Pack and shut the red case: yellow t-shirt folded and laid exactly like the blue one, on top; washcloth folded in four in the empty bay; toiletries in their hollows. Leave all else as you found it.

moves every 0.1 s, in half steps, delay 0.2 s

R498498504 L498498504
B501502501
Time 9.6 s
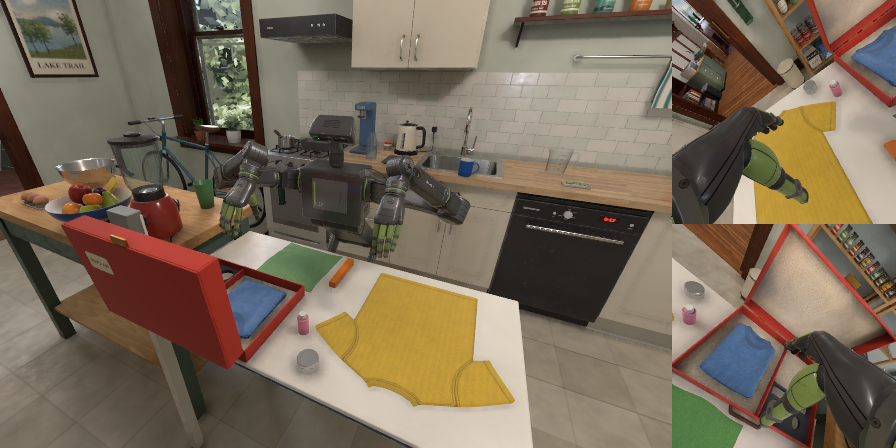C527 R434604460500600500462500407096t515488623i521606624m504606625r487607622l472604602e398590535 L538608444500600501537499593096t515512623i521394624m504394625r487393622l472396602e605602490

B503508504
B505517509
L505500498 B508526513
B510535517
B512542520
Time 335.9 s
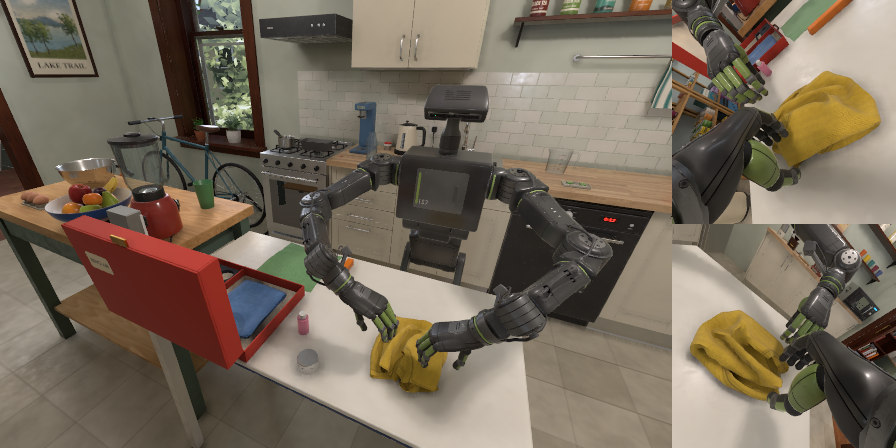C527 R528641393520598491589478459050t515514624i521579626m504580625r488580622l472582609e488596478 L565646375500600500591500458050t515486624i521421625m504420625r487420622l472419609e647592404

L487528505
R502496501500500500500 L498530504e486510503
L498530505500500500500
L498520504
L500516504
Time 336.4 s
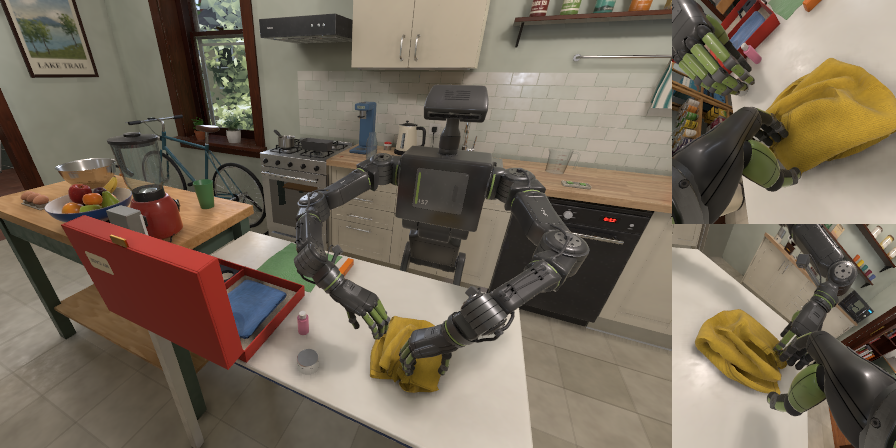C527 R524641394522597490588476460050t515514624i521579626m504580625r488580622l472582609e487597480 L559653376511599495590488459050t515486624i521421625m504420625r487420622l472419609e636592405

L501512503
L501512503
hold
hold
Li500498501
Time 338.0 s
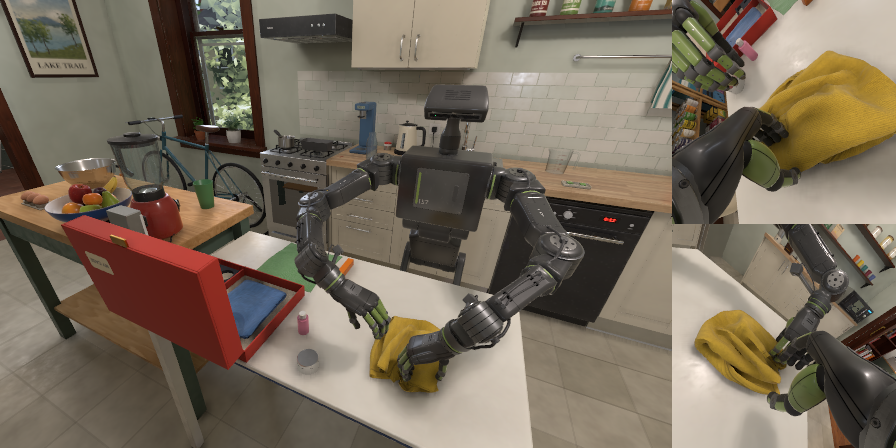C527 R525641394522597490588476460050t515514624i521579626m504580625r488580622l472582609e487597480 L558658376510599495590489459050t515486624i521421625m504421625r487420622l472419609e635594406

hold
hold
hold
hold
Li500496501
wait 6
Lm500500499
Li500495500
hold
Lm500500501
Li500496500
hold
hold
hold
Li500497500
hold
L504502500
L507498499
L510498498
L512500497m500501499
L513502495i500500501
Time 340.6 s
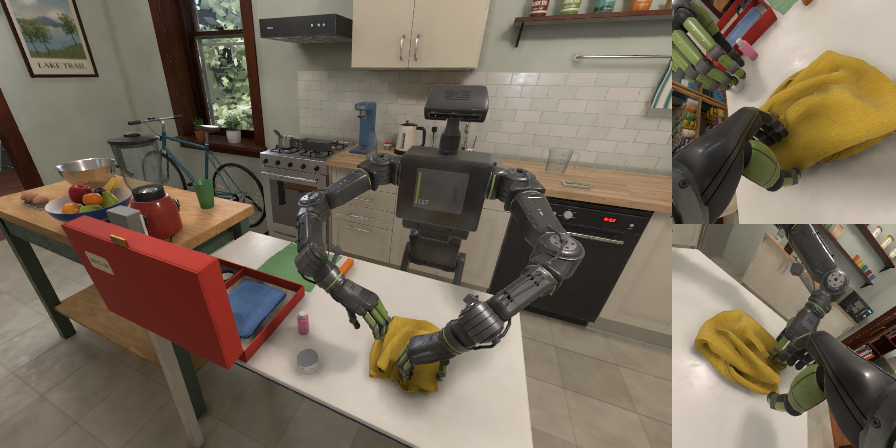C527 R525641394522597490588476460050t515514624i521579626m504580625r488580622l472582609e487597480 L559657376510599495590488459051t515486624i521419625m504420626r487420622l472419609e635594406

L513502495
L514502497i500502500
L514502497i500503500
L514502497i500503500m500499501
L515502496i500503500
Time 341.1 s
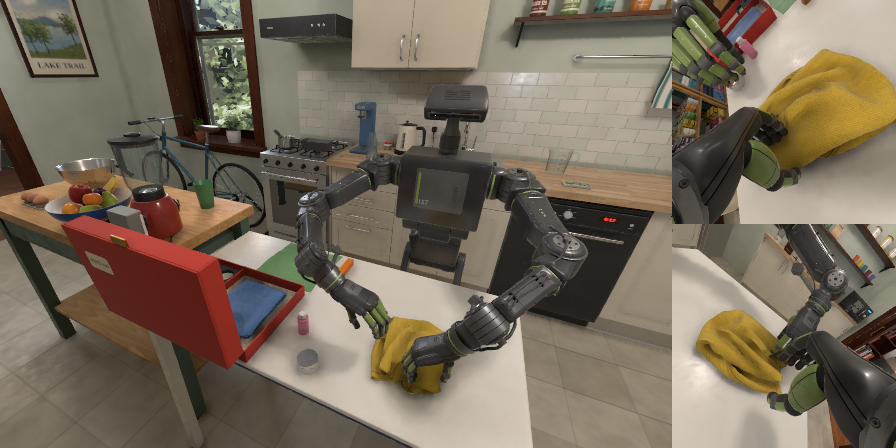C527 R525641394522597490588476460050t515514624i521579626m504580625r488580622l472582609e487597480 L561657375510599495590488459052t515486624i521417626m504421625r487420622l472419609e637594406

L515502496i500503500
L513502495i500503500
L512502497i500503500
L512502497
hold
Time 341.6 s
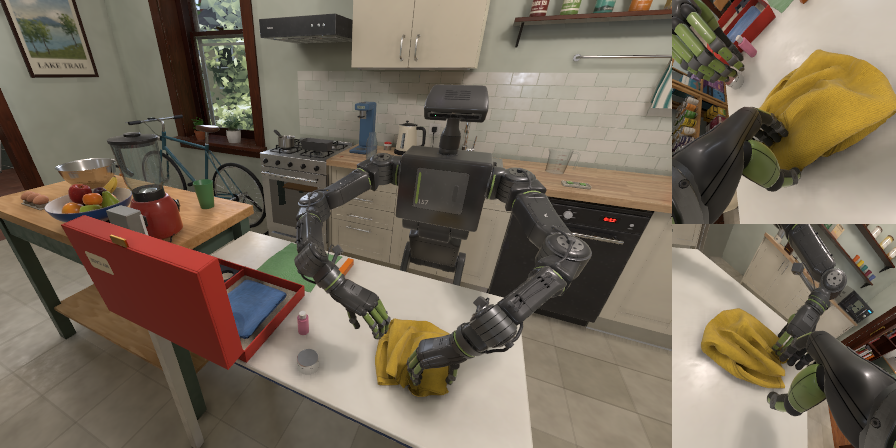C527 R525641394522597490588476460050t515514624i521579626m504580625r488580622l472582609e487597480 L564657373510599495590488459051t515486624i521420626m504421625r487420622l472419609e639594405

L506502501i500502500
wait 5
Lm500500499
Li500502499
hold
Lm500499500
Lm500499501
Li500500501
hold
R508506497502500505500 L505500502500500500500
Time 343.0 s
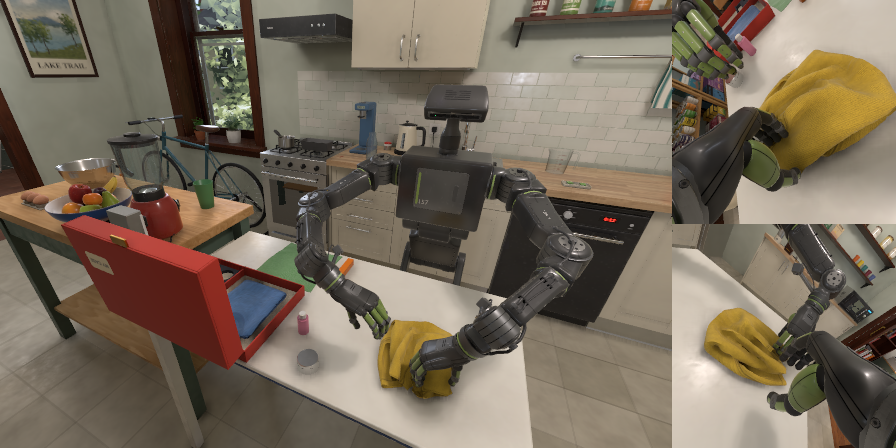C527 R525641394522597490588476460050t515514624i521579626m504580625r488580622l472582609e487597480 L565658373511599495590488459050t515486624i521422625m504421625r487420622l472419609e640594405

R521516487506500511500 L506502501501500503500
R530524482507500514500 L506504501502500505500
R530526481508500517500 L507504499504500506500
R530526481507500518500 L508504501504500506500i501500500
R530524481507500518500 L508504501504500506500
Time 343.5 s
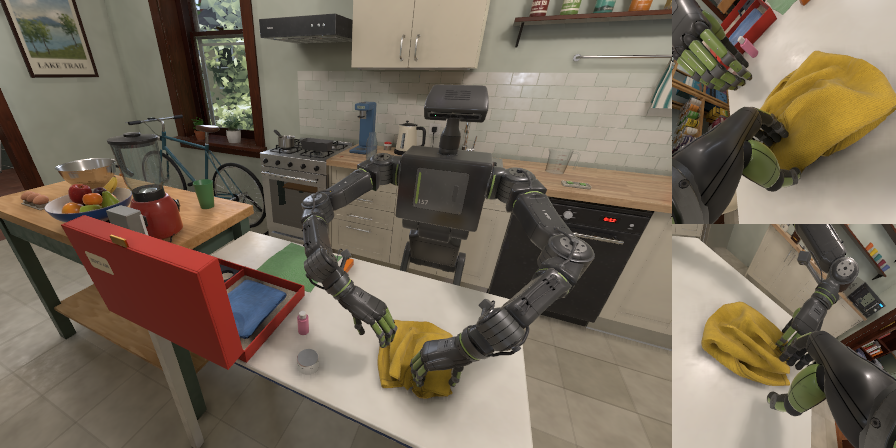C527 R528645391514599494590485459050t515514624i521579626m504580625r488580622l472582609e490596476 L565658372507600496591492459050t515486624i521421626m504421625r487420622l472419609e641595405

R523524486505500513500 L506504501502500505500
R513524495
R506524501e510506493
R504524502 Li499501500
R504522500
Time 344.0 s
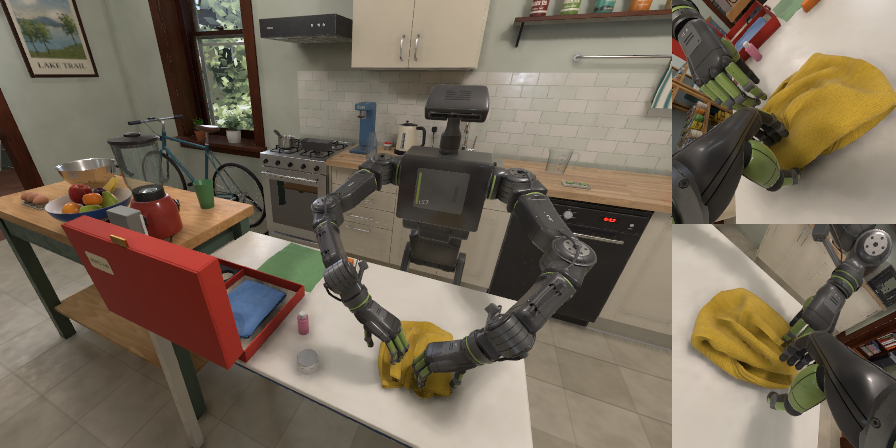C527 R534652387503600499591497458050t515514624i521579626m504580625r488580622l472582609e498596469 L566658372502600499591497459051t515486624i522420625m504420625r487420622l472419609e642597406

R506524501
R504520500 Lm500501500
R502514501
R499512502
R499512502
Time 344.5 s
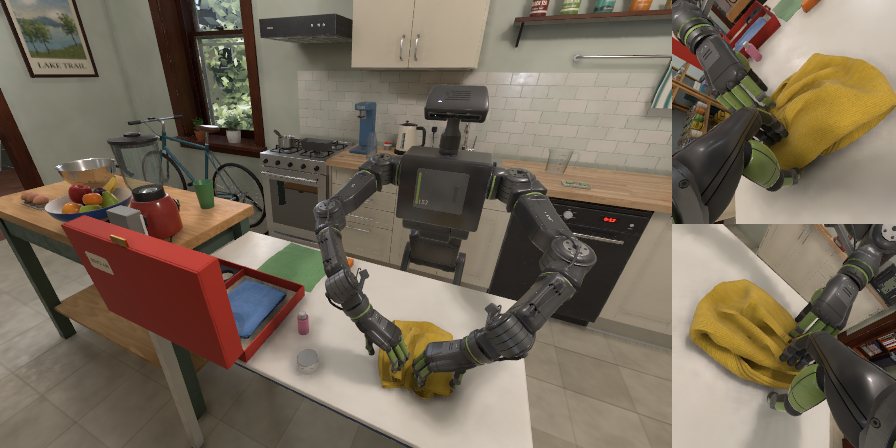C527 R535659387503600499591496459050t515514624i521579626m504580625r488580622l472582609e500598468 L566658372502600499591497459050t515486624i521421625m504421625r487420622l472419609e643597406

R501508503
R501502503
Rm500500501
hold
Lm500500499
Rm500499500
Ri500500499 Lm500499500
R496500505
R491498505 L504502502
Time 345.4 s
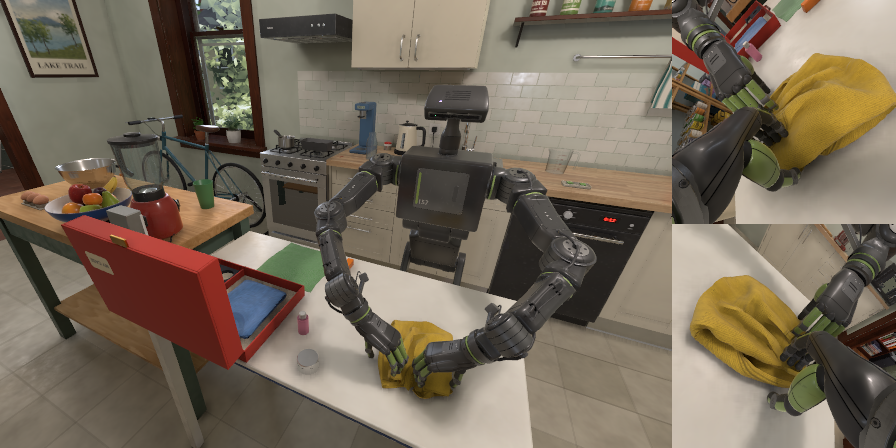C527 R534661387503600499591496459050t515514624i521579626m504579626r488580622l472582609e501600468 L566658372502600499591497459050t515486624i521421625m504421625r487420622l472419609e642597406

R490498507
R490498507 L504502502
R490498507 L504502500
R490498507i500500501m501500500 L506502501
R490498507 Li500502500
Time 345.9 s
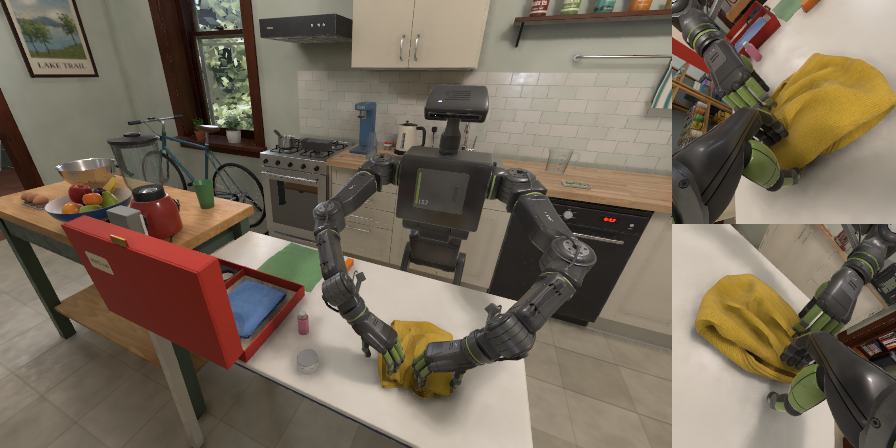C527 R533661388503600499591496459050t515514624i521579625m504579626r488580622l472582609e500600469 L566658372502600499591497459051t515486624i521420625m504420625r487420622l472419609e643597406

R490498507m500501500
R490498507m499500500 L504502500
R490498507 L506502501
R490498507i500499500
R490498507 L506502501
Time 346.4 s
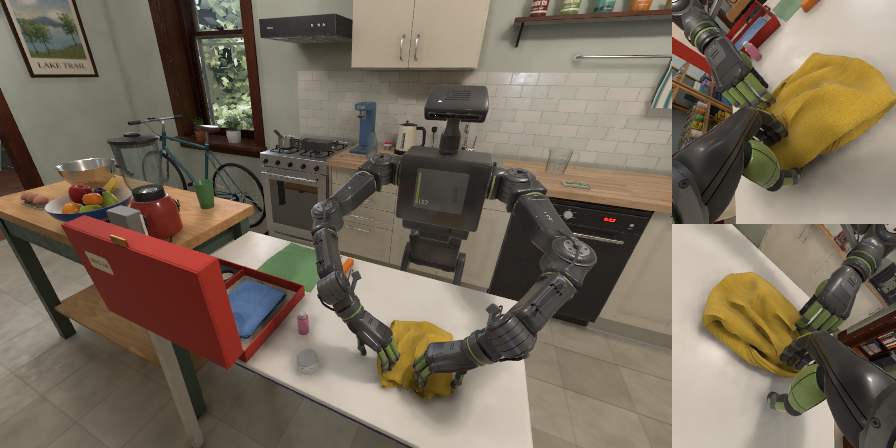C527 R529661389503600499591496459051t515514624i521580626m504580626r488580622l472582609e498600470 L566658372502600499591497459051t515486624i521420625m504420625r487420622l472419609e643597406

R492498508
R492498508 Li501503499
R490498507 L506502501
R491498505
Li500502500
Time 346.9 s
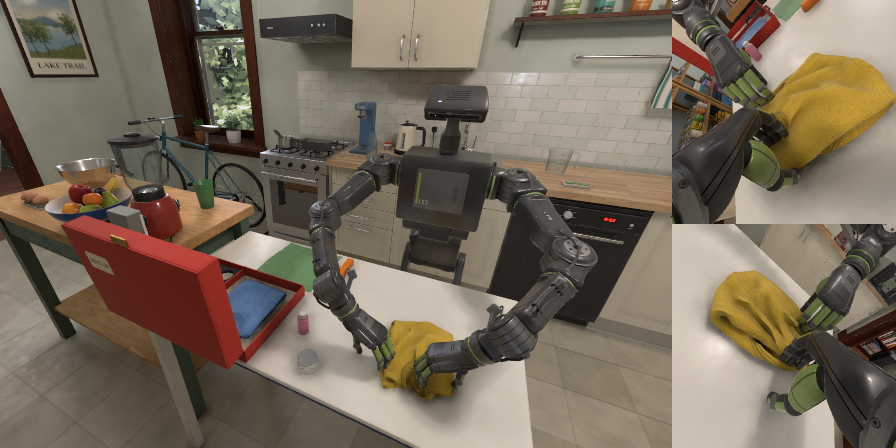C527 R527661391503600499591496459050t515514624i521579626m504579626r488580622l472582609e496600471 L567658372502600499591497458050t515486624i521421625m504420625r487420622l472419609e643597406

hold
R501498503 Li500501501
Lm500501500
hold
R501496503r500495500l500495500 L504500502i499501500r500505500l500505500
R501484503t500512499i500494499m500497499r500494500l500494500 L504490502t501482498i499509499m500504500r500506500l500506500
R501474503t500505501i500496500m500496500r500497500l500497500 L504482502t502467492i499517497m500508498
R501468503t501515498i500492499m500495499r500496500l500497500 L502476501t503460486i500522495m500512497r500504500l500503500
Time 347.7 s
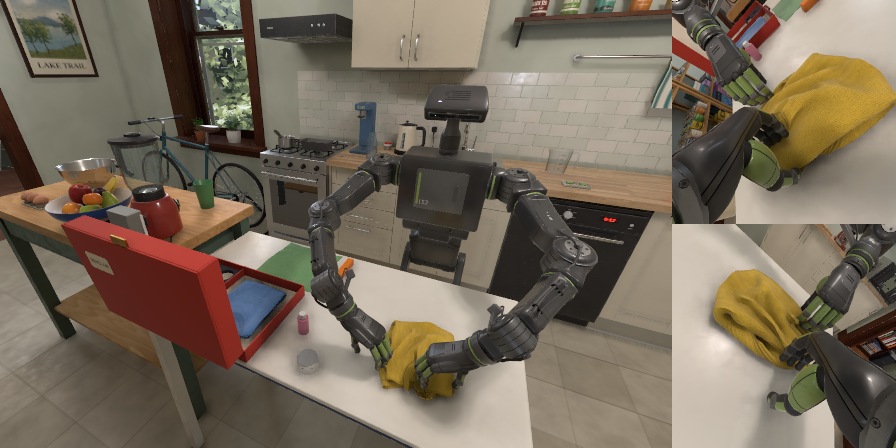C527 R526661391503600499591496459050t515514624i521579626m504579625r488577622l472579609e496600472 L567658372502600499591497458049t515485624i521422625m504421625r487423622l472421609e643597406

R504470502499500497500t500500501i500499500m501500500r500498500l500499500e496482498 L504474502501500503500t502477492i500515497m500510498r500507500l500506500
R514476497497500492500t500496500i500501500m501500500r500501500l500501500 L511480505504500511500t500498501i500505500m500507500r500509500l500509500
R526484496493500486500m500501501 L521488507508500517500t499507504i500503500m500503501r500508500l500508500
R532486497492500483500 L528494506510500522500t499509504i500502500r500507500l500507500e538514503
R530488496492500483500i500501500 L528492506512500523500t499508504m500501501r500505500l500505500
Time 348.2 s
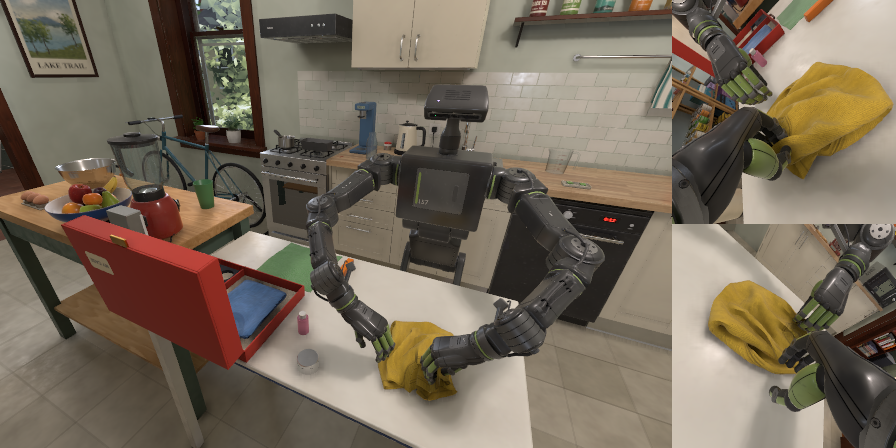C527 R528654390507600497591492459039t515521624i521574625m504576625r488574622l472576609e494597472 L569653372498600501591502458002t517454618i521438624m504435623r487433622l472431609e646595405

R530488496492500483500 L525492507510500522500t499507503i500499501m500500501
R528490497494500484500 L521494507509500519500t499506502i500498501r500502500
R516492498495500491500 L513496506505500513500l500502500
Lt500517502i500486501m500489501r500490500l500486500
hold
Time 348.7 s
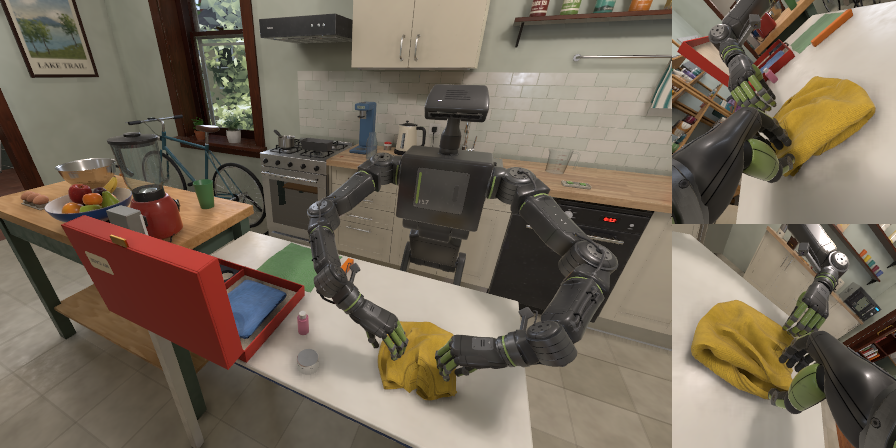C527 R536652388522597491588476460042t515518624i521575625m504576626r488576622l472577609e495601473 L574652373479597510588523460014t515465623i521438624m504436625r487440622l472438609e657600407

Lr500490500l500487500
Lr500492500l501495500
hold
hold
hold
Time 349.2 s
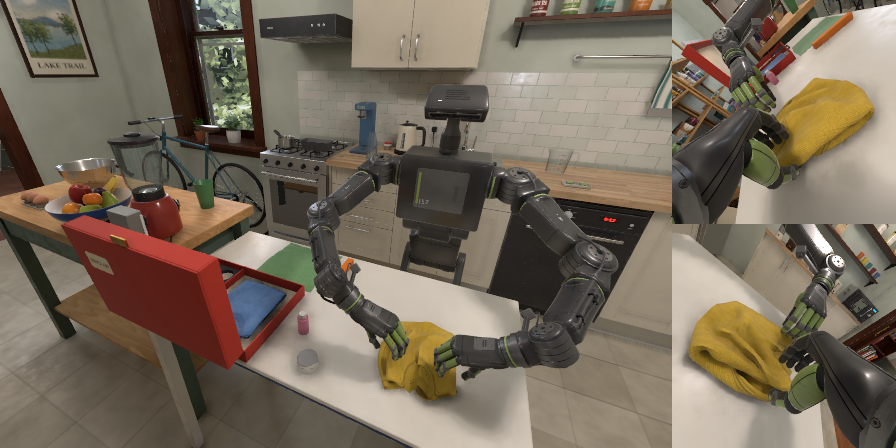C527 R536651388522597490588476460042t515518624i521575625m504576626r488576622l472577609e495602473 L574652374478597510588524460042t515481625i521425625m504425626r487426622l472422610e658601407

R505490519501514503500t500496500i500504500m500503499r500504500l500505500 L505488518497486497500t500504500i500496500m500496500r500496500l500496500
R508480536502526505500 L510480533495474496500r500496500
R511474544501530507500m500503500 L515474541493470495500
R513476545501532507500 L514476543496470494500
R512480542502532505500 L513478541496468494500
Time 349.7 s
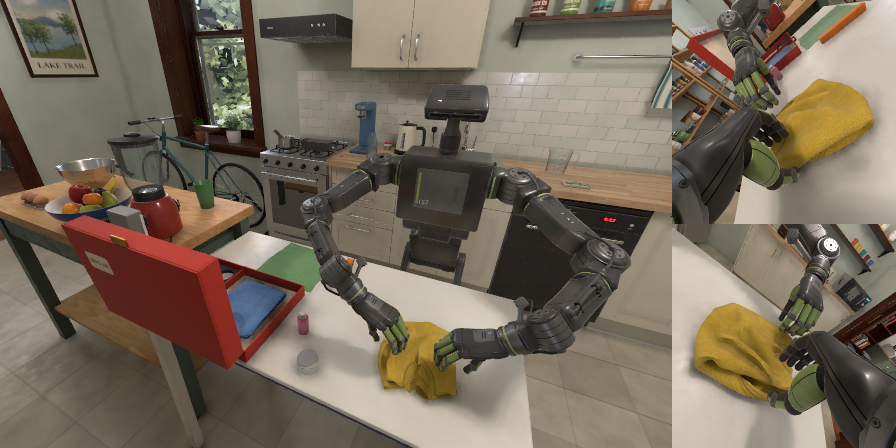C527 R537649393518598489583479449048t515515624i521579625m504578625r487579622l472582609e489600479 L576649378479598505593521470049t515485625i521421625m504421626r487421622l473419610e665599408

R512480542504530506500 L509478539496468494500
R512480542504530506500 L509476539495470496500e536462507
R512482542502532505500 L511480540495470496500e530464507
R515492541501532503500e486476516 L511490540496470498500e526476509
R516502538499530502500e491496516 L508500541497470501500e522490510
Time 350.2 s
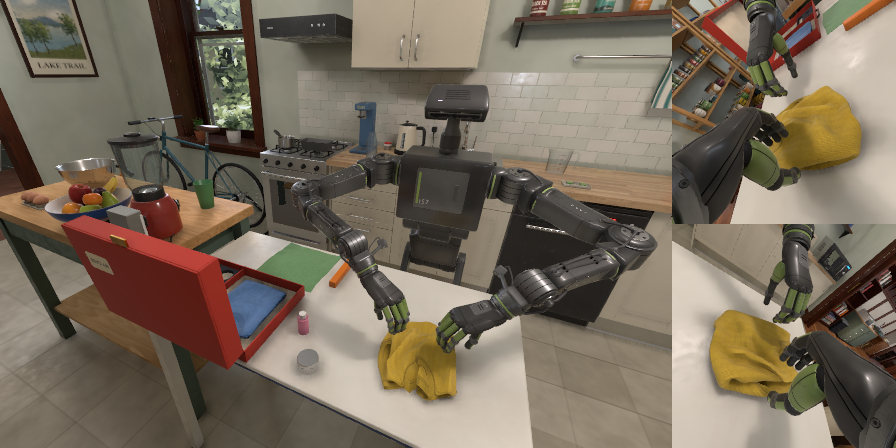C527 R540644403507599486566485426049t515515624i521579625m504579625r487579622l472582609e479590489 L579644388485599495599515498050t515485625i521421625m504421626r487421622l473418610e679591411

R516508533497530503500e497516512 L508506541497470503500
R516510533495530502500e499530513 L509508539497470503500
R516508533495530502500 L507508538497470503500
R516508533495532502500 L507506538495470502500
R516508533494532504500 L508506536495470502500
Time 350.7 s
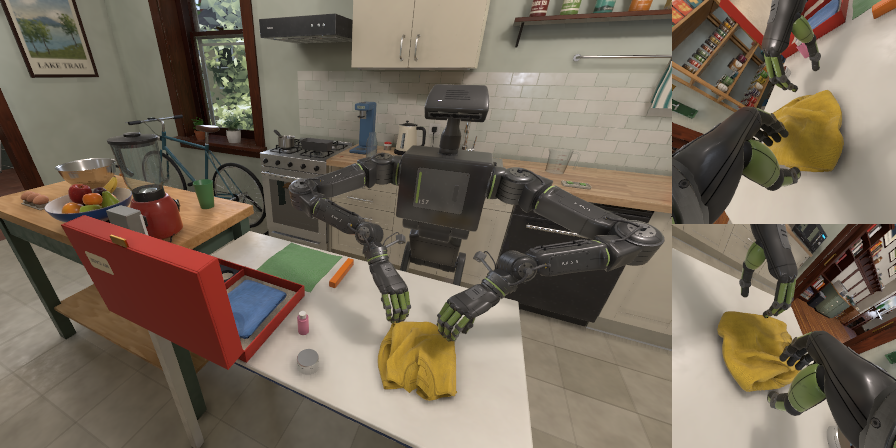C527 R544646413500598482543484411049t515515624i521579625m504579625r487579622l472582609e477590494 L582645398487598487596516525050t515485625i521421625m504421626r487421622l473418610e686589414

R516508533496530505500 L508508536497470503500
R517508531497530503500 L508508536497470503500e488530503
R516508529495528502500 L507506534495472502500e483526499
R509504519497518503500 L503504523497482503500e487518499
L500500509e493510501
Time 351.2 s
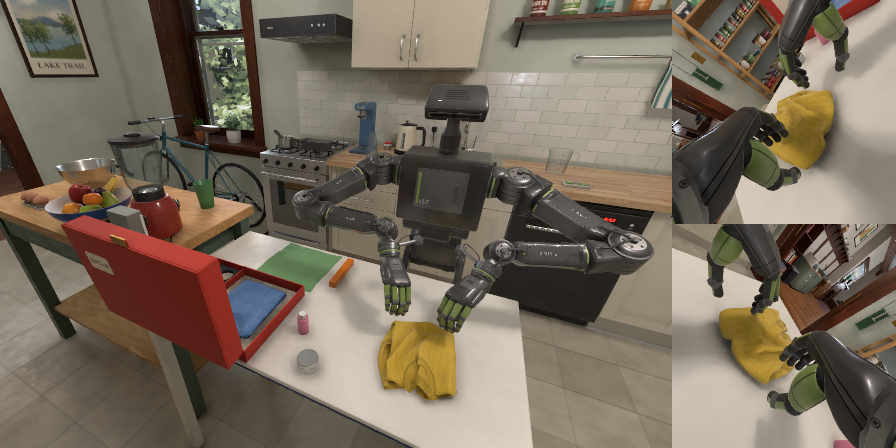C527 R548648421492597478517480403049t515515624i521579625m504579625r487579622l472582609e480601493 L584648407489597480585520550050t515485625i521421625m504421626r487421622l473418610e686598416

R499498502500500500500
hold
hold
R503512499497500501500 L502510501497500501500
R504524495497500503500 L506522501495500502500
